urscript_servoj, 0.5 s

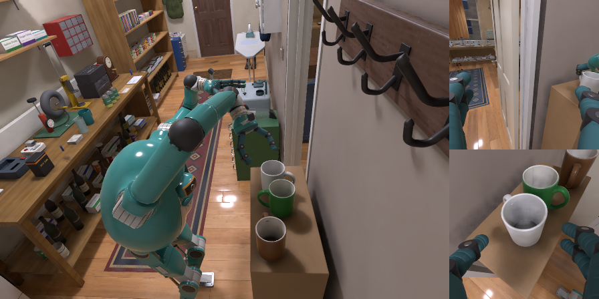R joints 155 30 -101 85 -77 111 35, 463 -47 1236, 44 -62 -65, -81 -58 0, 93, tips 0 -55 146, 12 55 147, -12 55 147. L joints 12 79 68 140 91 -63 121, 364 296 1318, 91 -41 -7, -42 -91 -3, 126, tips 0 75 145, 12 -74 147, -12 -74 147. Torso joints 451. Camera 457 -742 1784, -13 79 -60, 99 8 -11
servoj([2.7040, 0.5152, -1.7583, 1.4804, -1.3461, 1.9408, 0.6142]) # right
rq_move(68) # right
set_thumb([0.000, -0.055, 0.146]) # right
set_index([0.012, 0.055, 0.147]) # right
set_middle([-0.012, 0.055, 0.147]) # right
servoj([0.2146, 1.3779, 1.1827, 2.4403, 1.5799, -1.1045, 2.1109]) # left
rq_move(0) # left
set_thumb([0.000, 0.075, 0.145]) # left
set_index([0.012, -0.074, 0.147]) # left
set_middle([-0.012, -0.074, 0.147]) # left
set_torso([0.451])

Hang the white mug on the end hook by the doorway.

servoj([2.6124, 0.6153, -1.8204, 1.5912, -1.4456, 1.8469, 0.6319]) # right
rq_move(101) # right
set_thumb([0.000, -0.050, 0.145]) # right
set_index([0.012, 0.043, 0.146]) # right
set_middle([-0.012, 0.043, 0.146]) # right
servoj([0.2146, 1.3771, 1.1832, 2.4398, 1.5803, -1.1048, 2.1098]) # left
